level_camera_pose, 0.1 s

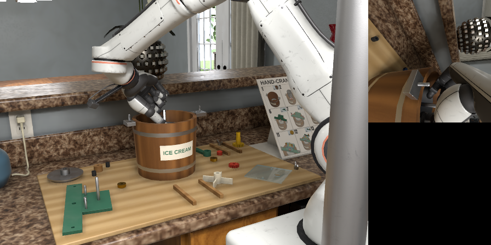R -72 266 1088, 62 77 14, -19 -2 98, 20, tips 21 37 176, 22 96 178, 9 62 105, -14 57 94, -30 56 84. Base. Camera 430, -1 24 97, 100 3 0
R482566522562577514481498598020t500500500i500500500m500500500r500500500l500500500 B500500500

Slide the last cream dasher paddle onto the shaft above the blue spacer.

R482561522562577514481498598023t500499500i499500500
